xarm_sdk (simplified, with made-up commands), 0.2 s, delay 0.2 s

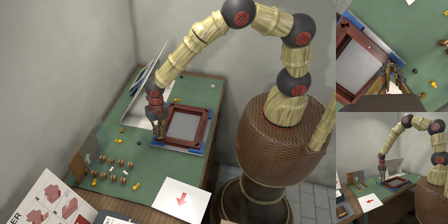R 585 -21 66, -1 0 -100, 91 42 0, 10. Base. Camera 576 845 1035, -3 -72 -69, -100 7 -3
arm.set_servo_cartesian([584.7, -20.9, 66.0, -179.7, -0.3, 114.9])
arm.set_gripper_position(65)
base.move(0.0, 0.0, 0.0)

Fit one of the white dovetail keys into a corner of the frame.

arm.set_servo_cartesian([584.4, -20.8, 64.5, -179.7, -0.3, 114.9])
arm.set_gripper_position(162)
base.move(0.0, -0.1, 0.0)
